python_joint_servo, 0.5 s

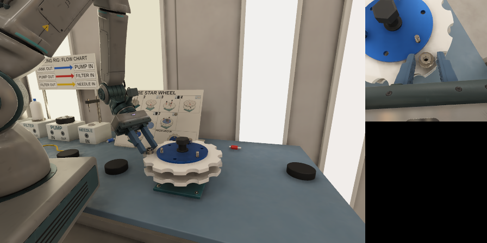R joints 58 33 37 141 -73 67 -7, 244 -248 979, -46 -54 -71, -76 65 0, 35. Torso joints 600. Base. Camera -269 -328 1172, 97 -5 -23, -6 -100 -2
arm.servo_j([1.008, 0.571, 0.654, 2.467, -1.267, 1.162, -0.120])
arm.gripper.move(0.035)
torso.move(0.600)
base.move(0.000, 0.000, 0.000)

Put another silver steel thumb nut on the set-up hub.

arm.gripper.move(0.020)
